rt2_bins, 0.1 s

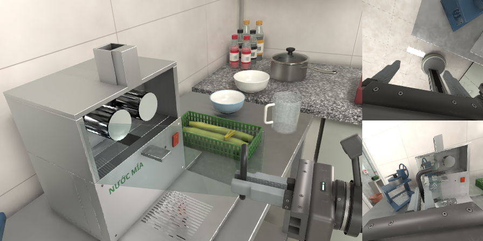R 408 -124 254, 100 0 -1, 0 -100 -1, 10. L 452 361 432, 0 0 -100, 0 -100 0, 110. Camera 333 199 548, 40 -78 -49, -90 -42 -7

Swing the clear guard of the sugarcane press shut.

0 132 111 128 128 130 134 238 128 128 128 128 128 128 0
